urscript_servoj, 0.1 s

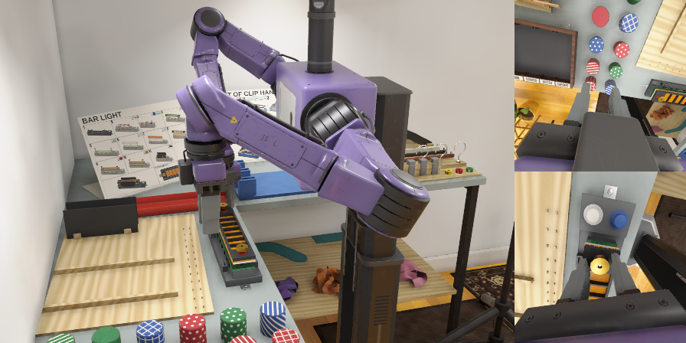R joints 129 19 36 140 -79 -45 -2, 288 -116 919, 1 0 -100, -89 -45 -1, 35. L joints 145 101 59 124 -20 -152 97, 349 420 1132, 0 0 -100, 10 -99 0, 32. Torso joints 817. Base. Camera 378 1251 1540, -13 -93 -36, -99 14 -1
servoj([2.2523, 0.3364, 0.6241, 2.4388, -1.3837, -0.7822, -0.0432]) # right
rq_move(159) # right
servoj([2.5394, 1.7560, 1.0217, 2.1666, -0.3576, -2.6474, 1.6910]) # left
rq_move(168) # left
set_torso([0.817])
set_base([0.000, 0.000, 0.0000])

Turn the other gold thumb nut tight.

servoj([2.2149, 0.3904, 0.6480, 2.4402, -1.3942, -0.8437, -0.6607]) # right
servoj([2.5383, 1.7549, 1.0242, 2.1665, -0.3546, -2.6496, 1.6936]) # left
set_base([0.000, 0.000, 0.0001])
